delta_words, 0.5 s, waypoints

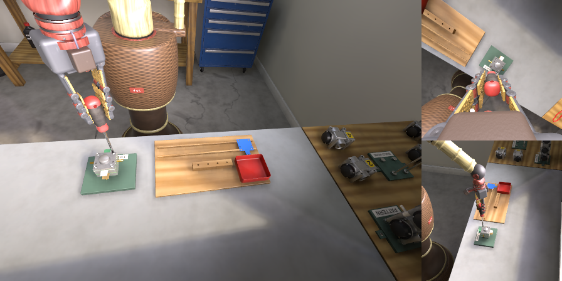R -225 348 340, -1 100 -4, -68 -3 -73, 31. Camera 601, 10 77 63, 99 -13 0

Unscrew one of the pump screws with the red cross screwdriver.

R left 2 down 1 away 1 ccw 70 tipleft 1 close 9
